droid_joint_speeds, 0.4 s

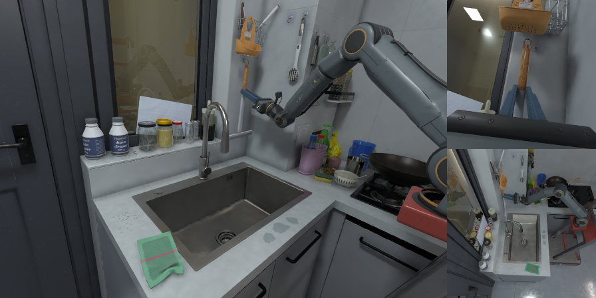R joints 19 45 95 158 73 15, 881 -195 648, 93 5 35, 5 -100 1, 24. Torso joints 668. Camera 104 686 720, 68 -66 -33, -68 -73 8

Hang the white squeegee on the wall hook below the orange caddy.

[0.00, 0.04, -0.06, 0.03, 0.00, 0.00, 1.00, 0.000]
